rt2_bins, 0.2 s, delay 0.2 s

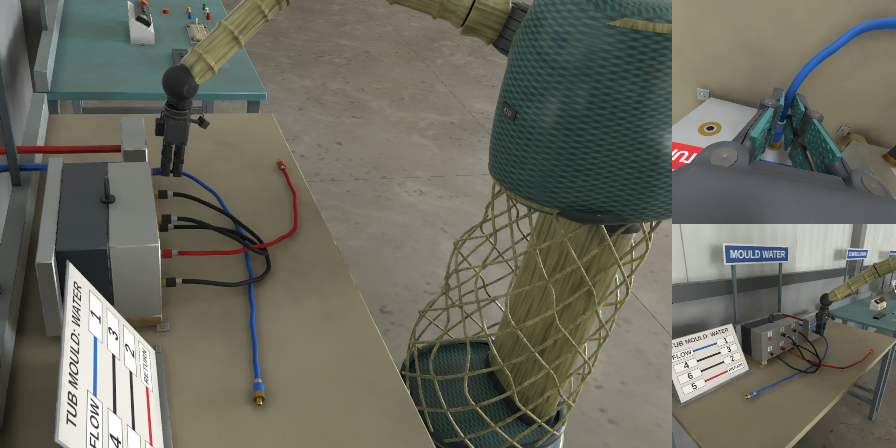R 931 -303 89, 11 0 -99, 0 100 0, 12. Camera 1036 1190 925, -30 -78 -54, -95 28 12

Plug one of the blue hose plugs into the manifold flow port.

0 128 128 128 128 128 128 177
